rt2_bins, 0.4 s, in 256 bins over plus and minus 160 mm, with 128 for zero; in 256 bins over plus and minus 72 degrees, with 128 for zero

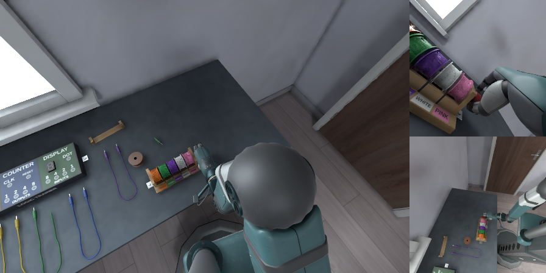R 24 503 53, 0 59 -81, -7 80 59, 13, tips 15 26 124, 15 64 125, 6 43 74. Base. Head 72 63. Camera -40 233 735, 14 43 -89, 95 -32 0

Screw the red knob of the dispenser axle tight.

0 128 130 128 69 122 134 255 129 141 123 130 118 123 128 128 125 128 128 128 128 128
